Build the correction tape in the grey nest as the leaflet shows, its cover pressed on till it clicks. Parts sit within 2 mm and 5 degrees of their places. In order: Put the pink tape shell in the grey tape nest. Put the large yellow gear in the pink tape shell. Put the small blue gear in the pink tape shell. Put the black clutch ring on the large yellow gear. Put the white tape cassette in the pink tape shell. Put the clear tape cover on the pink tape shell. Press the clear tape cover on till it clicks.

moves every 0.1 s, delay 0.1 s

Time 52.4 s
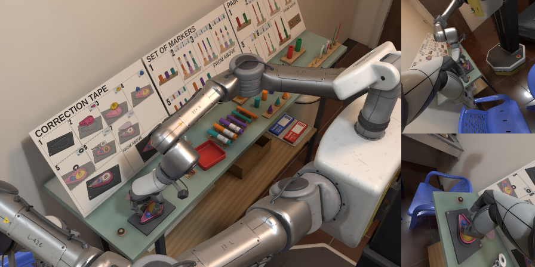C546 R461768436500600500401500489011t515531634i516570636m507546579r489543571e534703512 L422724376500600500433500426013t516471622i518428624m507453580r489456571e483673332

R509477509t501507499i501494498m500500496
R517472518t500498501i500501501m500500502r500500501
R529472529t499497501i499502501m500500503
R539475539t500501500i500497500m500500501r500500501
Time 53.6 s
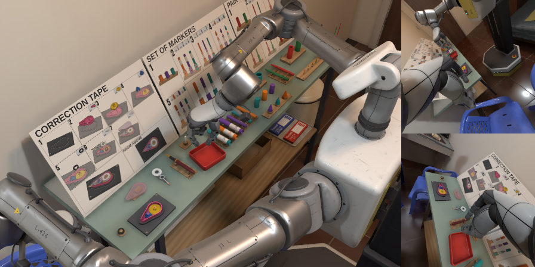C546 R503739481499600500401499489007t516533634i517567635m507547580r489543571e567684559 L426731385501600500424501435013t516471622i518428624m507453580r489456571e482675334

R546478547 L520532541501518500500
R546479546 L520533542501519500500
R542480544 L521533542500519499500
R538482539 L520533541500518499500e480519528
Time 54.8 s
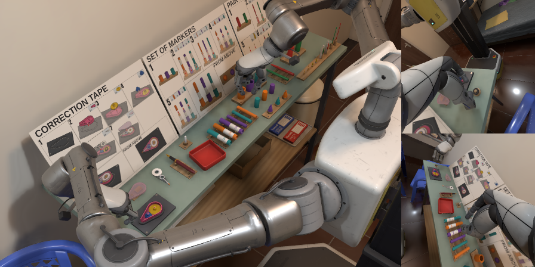C546 R536724517500600500401500489007t516533634i517567635m507547580r489543571e625677579 L443766424503600501401503490014t516471622i518428624m507453580r489456571e464695357

hold
hold
hold
L501504500
L501509500
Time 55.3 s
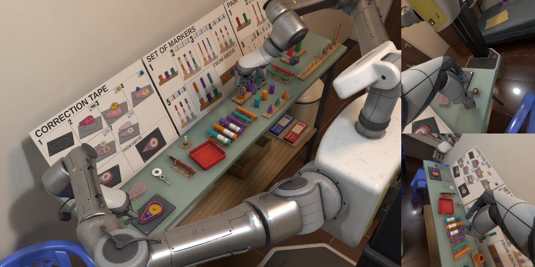C546 R536724517500600500401500489007t516533634i517567635m507547580r489543571e625677579 L443766424503600501401503490014t516471622i518428624m507453580r489456571e464695357

L502511500
L502511500500500501500
L501510500
L501509500
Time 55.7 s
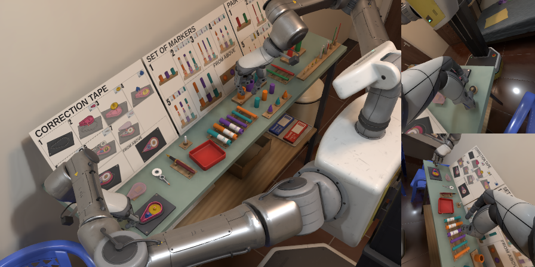C546 R536724517500600500401500489007t516533634i517567635m507547580r489543571e624677579 L443771424503600501401503490014t516471622i518428624m507453580r489456571e464697357

L501506500
L501504499
hold
hold
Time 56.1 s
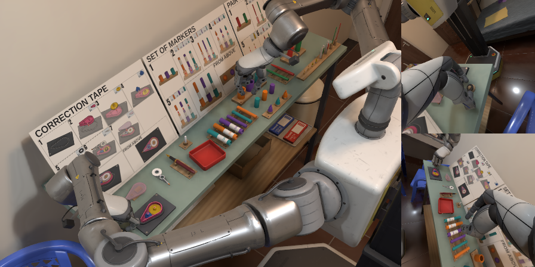C546 R536724517500600500401500489007t516533634i517567635m507547580r489543571e624677579 L443774424503600501401503490014t516471622i518428624m507453580r489456571e464699358

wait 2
Lt500499500i500502500
Lt501495500i501505500
Li501505500
Lt501495500i501505500
Lt501495500i501505500
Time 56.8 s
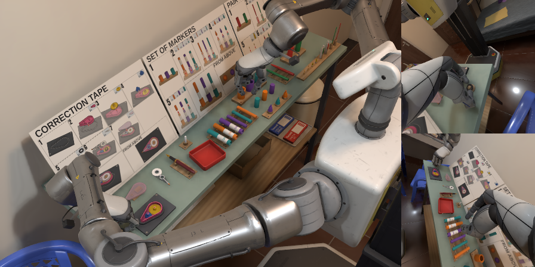C546 R536724517500600500401500489007t516533634i517567635m507547580r489543571e624677579 L443774424502600501401503490008t517467622i518432624m507453580r489456571e464699357

Li500505500
Lt501496500i500505500
Lt500498500i500502499
Lt500497499i500503498m500500497r500500497
